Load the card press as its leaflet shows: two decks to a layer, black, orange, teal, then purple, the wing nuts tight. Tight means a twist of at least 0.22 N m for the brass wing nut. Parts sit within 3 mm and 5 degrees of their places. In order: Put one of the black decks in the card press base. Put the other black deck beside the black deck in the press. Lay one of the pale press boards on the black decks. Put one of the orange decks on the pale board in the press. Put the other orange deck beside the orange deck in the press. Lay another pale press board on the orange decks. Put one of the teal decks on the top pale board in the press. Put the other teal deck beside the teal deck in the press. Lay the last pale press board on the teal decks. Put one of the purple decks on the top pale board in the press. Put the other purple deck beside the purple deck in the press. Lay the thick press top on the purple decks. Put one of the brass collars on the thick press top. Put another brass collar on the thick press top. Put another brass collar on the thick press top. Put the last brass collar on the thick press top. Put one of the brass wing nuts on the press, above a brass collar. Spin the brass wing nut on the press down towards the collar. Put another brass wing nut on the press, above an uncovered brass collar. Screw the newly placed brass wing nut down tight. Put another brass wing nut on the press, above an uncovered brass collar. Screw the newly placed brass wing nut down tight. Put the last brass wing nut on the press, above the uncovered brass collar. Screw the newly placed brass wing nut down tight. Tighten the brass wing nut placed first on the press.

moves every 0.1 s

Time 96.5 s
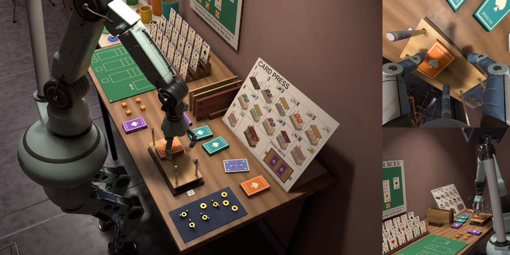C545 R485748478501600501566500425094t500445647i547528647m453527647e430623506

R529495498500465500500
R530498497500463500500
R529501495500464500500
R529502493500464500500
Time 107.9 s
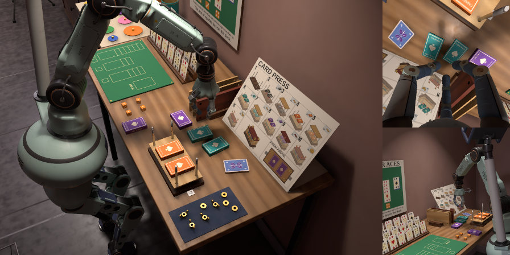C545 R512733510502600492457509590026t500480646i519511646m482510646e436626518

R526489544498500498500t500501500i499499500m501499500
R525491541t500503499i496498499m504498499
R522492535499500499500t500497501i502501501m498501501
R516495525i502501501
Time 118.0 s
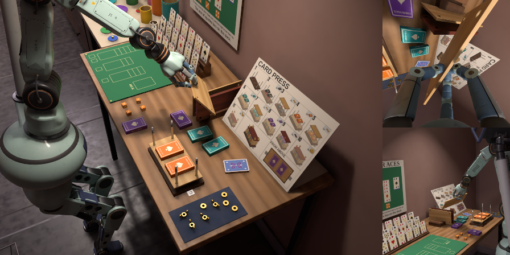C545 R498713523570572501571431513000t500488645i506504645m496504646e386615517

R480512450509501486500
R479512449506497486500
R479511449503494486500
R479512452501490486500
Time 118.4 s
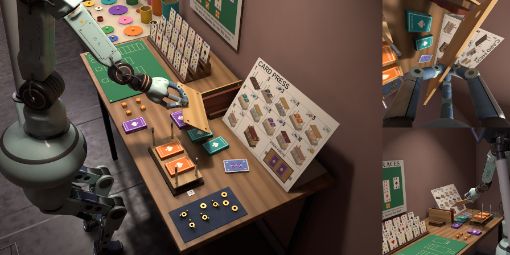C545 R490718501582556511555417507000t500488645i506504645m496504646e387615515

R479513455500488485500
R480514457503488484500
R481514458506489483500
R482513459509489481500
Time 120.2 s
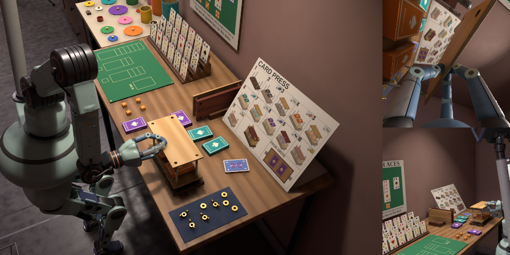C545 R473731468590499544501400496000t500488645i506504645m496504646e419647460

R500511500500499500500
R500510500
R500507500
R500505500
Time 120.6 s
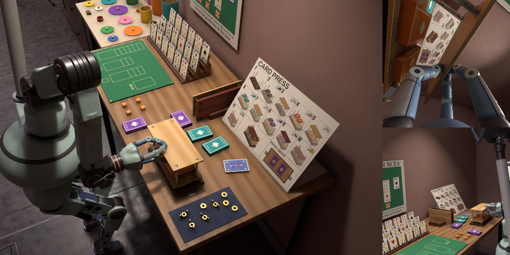C545 R473735468589499545501400496000t500488645i506504645m496504646e421651458

hold
hold
R500500501
hold
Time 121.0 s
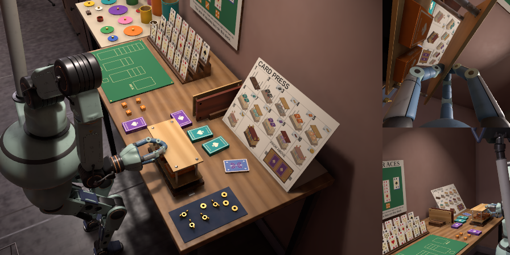C545 R473736468589499545501400496000t500489645i506504645m496504646e421651457

R500500500
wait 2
R500505500
R500510500
R500518500
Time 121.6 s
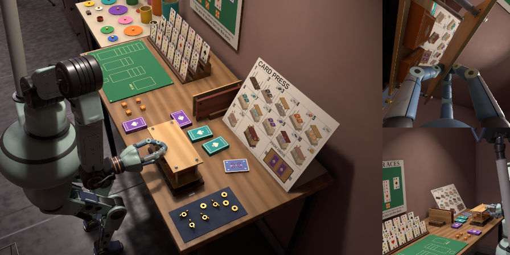C545 R473738468589499545501400496000t500488645i506504645m496504646e422653456

R500523500
R500523500499500502500
R500519500497500505500
R500512500496500508500
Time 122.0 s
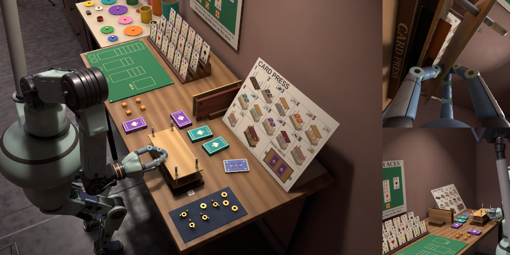C545 R473747468589503545505400498000t500488645i506504645m496504646e425660453

R500506500496500510500
R500503500495500511500
R501502500494500511500
R501502500494500511500
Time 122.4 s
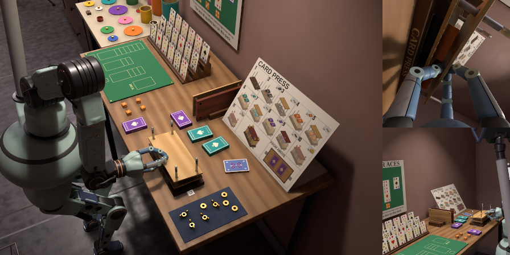C545 R473750468587520544519402505001t500488646i506504645m496504646e423653457

R501503500495501511500
R501503500495501512500t500528481
R501503500495500512500
R501502500495500509500
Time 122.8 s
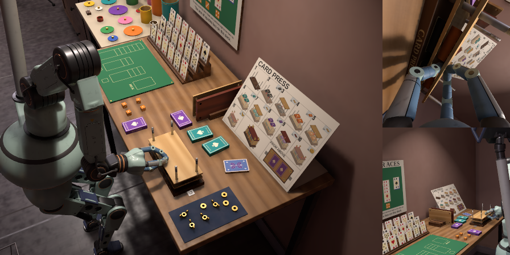C545 R473751468583536542534407512002t500486647i506504645m496505646e420645464

R502502500497500506500t500530479
R501502500498500504500
hold
hold
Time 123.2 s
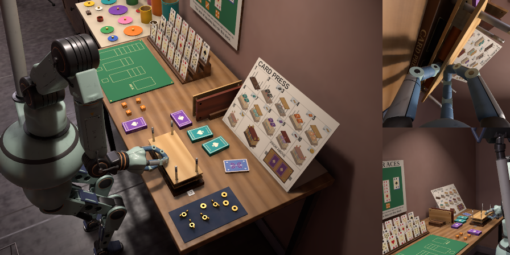C545 R473751468582541541538409514003t500486647i506505644m496505645e420643466

hold
Rt500528481i472483474m527481472
Rt500518490i484490488m514489487
Rt500505497i501499499m497499498
R501502500t500499499i507503502m491502501
Rm492501502
Ri507501502m493500502
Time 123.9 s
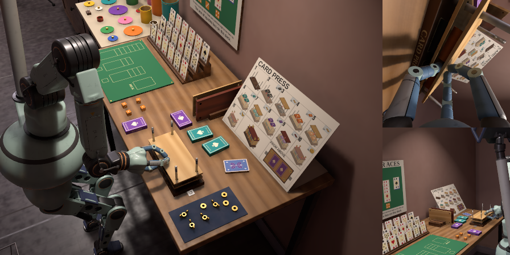C545 R473752468581542541539409515011t500485647i510508645m491508645e420642467

R499500500i505500502m494499502
R497501499500500501500i502500501
R493501497
R489501495i499499500
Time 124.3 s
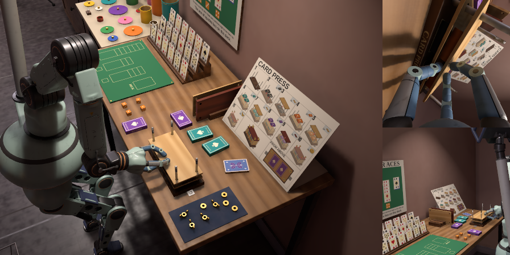C545 R472752468581542541540409515017t500484646i514508647m486510648e419642466

R487499493m499497500
R486496493m499496499
R488490494m500496499
R491481496m502499499
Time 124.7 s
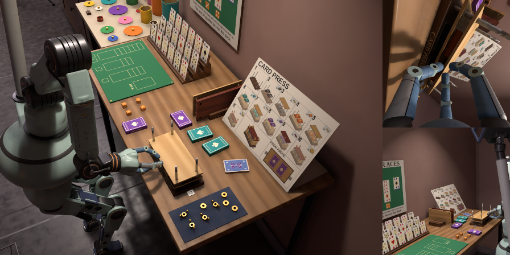C545 R466750465581542541540410515016t500484646i513507647m484506647e415640464

R494478497m502501500
R496482499
R498489499m501501500
hold
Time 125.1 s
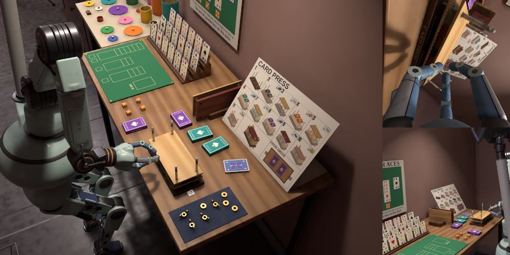C545 R464742464581543541540410515015t500484646i513507647m486507647e410634469

hold
hold
R501498501499502501500t500488500i511506500m490506500
R503496502498505503500t500476500i521512500m480512500
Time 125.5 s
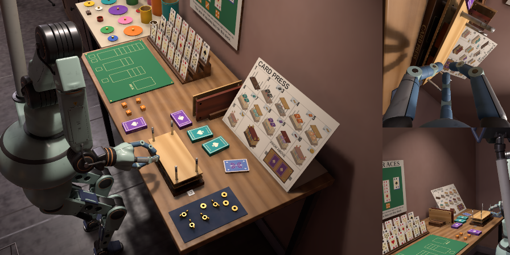C545 R464742464581543540541410515019t500482646i515508647m485509647e410634470

R506494505496509506500t500467500i529517500m471517500
R510493507494515510500t500472500i526515500m474515500
R513491510493521513500t500484500
R515489513494526514500
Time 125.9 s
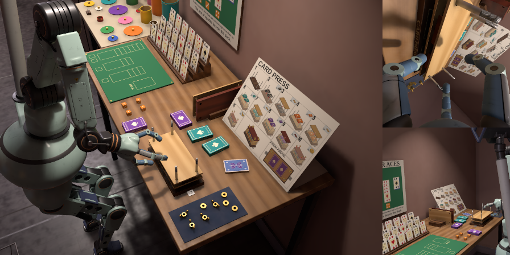C545 R468740466580557519556418511089t500447647i545526647m455526647e406625487

R519488515496527514500
R524489515498526513500
R531491517498522513500
R537494520498516515500
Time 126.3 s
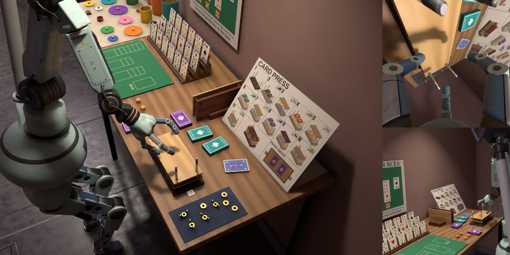C545 R478736472568572487572431491094t500445647i548527647m452527647e398618509

R541499522496510517500
R542503520493506518500
R541509518494507518500
R539513516498512517500
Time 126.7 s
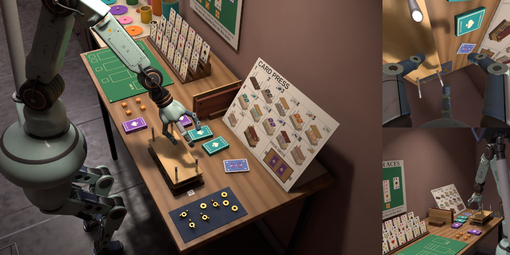C545 R496738480545585473586451486094t500445647i548527647m452527647e408623512

R534516515504518514500
R531517514508524511500
R528517513512527508500
R527518513515529506500
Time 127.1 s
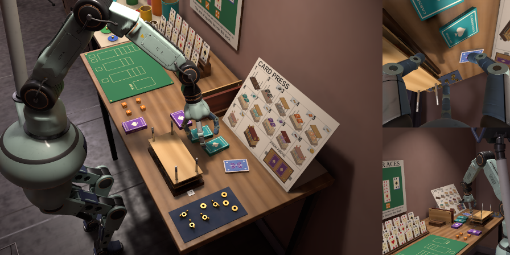C545 R509745486519594472583470453094t500445647i548527647m452527647e427635513

R527518512517528506500
R526518511517526506500
R521516510515521505500
R516514507513516503500
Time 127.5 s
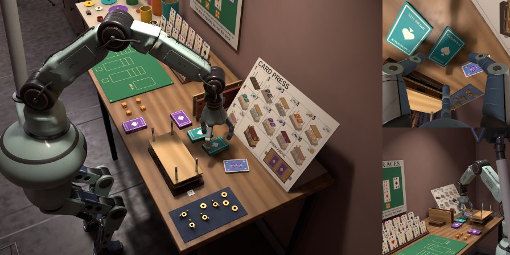C545 R519753492502600491559492420094t500445647i548527647m452527647e442650508

R510510504509510501500
R506507502505505501500
hold
hold
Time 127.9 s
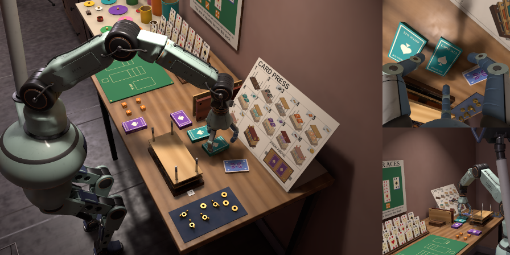C545 R522756494499600500551501414094t500445647i548527647m452527647e446656506

hold
hold
hold
R501505499
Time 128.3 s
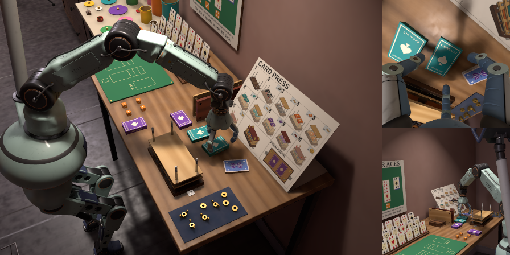C545 R522756493500600500551500414094t500445647i548527647m452527647e445655506

R501510498
R501517498
R500520498500499500500
R500517499
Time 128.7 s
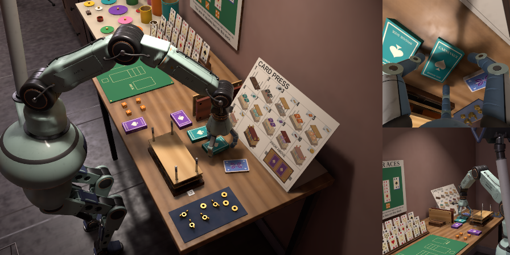C545 R523764493499600500552501414094t500445647i548527647m452527647e447659505

R500511500
R500506500
R500502500
hold
hold
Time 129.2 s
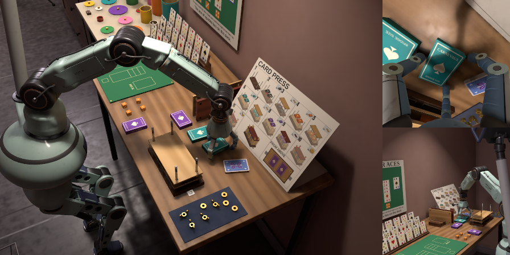C545 R523766493500600500552500414094t500445647i548527647m452527647e448660505

Rt500506500i495498500m505498500
Rt500512500i490494500m510494500
Rt500512500i490494500m510494500
Rt500498500i490494500m510494500
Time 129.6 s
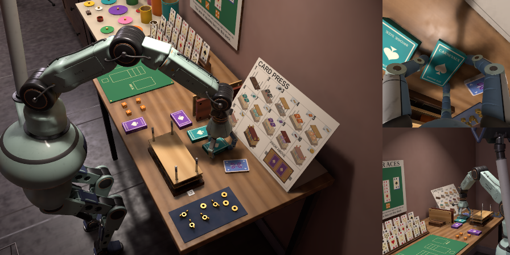C545 R523766493500600500552500414077t500453647i540524647m460524647e448660505

Rt500502499i498498499m502498499
Rt500508499i496496499m504496499
Rt500514498i495495498m505495498
Rt500512498
R500499500t500514498i493492498m507492498
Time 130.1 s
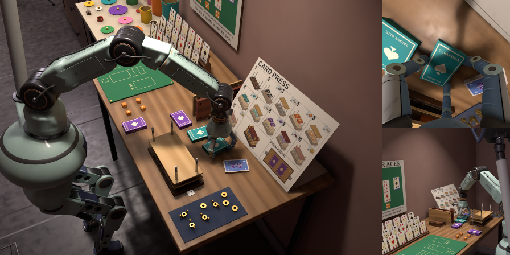C545 R523766493500600500552500414073t500454647i537523646m463523646e448660505

R498494499t500512498i493491498m507491498
R495488498
R487479496
R479472493500501500500i495491499m505490499
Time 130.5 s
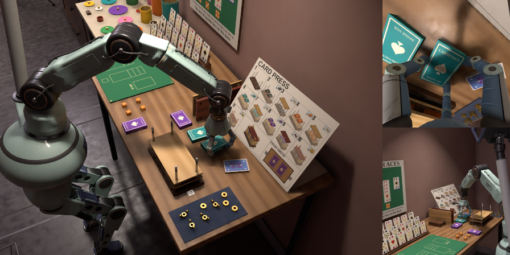C545 R520761492500600500552500414072t500454647i536523646m464523646e445656505

R469468489500503500500
R463467487500503500500i491493498m509493498
R460468486500503500500
R459470485500503501500
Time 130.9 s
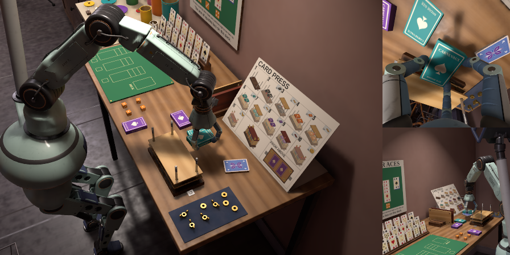C545 R505747486501600500548500412069t500453647i533522646m466523646e432640505

R457476485500503501500i496493499m506492498
R455484487500503501500m503493499
R457492491
R462499493500502501500i497491499m502492499
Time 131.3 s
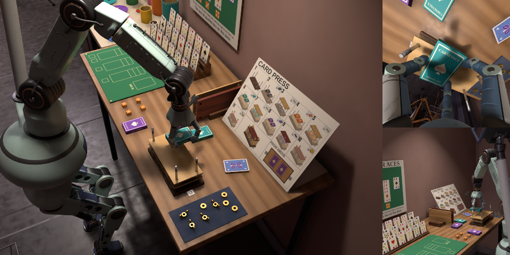C545 R486740481501600500545500411067t500453647i532523646m468522645e418628505

R474503495
R487504497
R495503499
R498501500i498491499m501491499
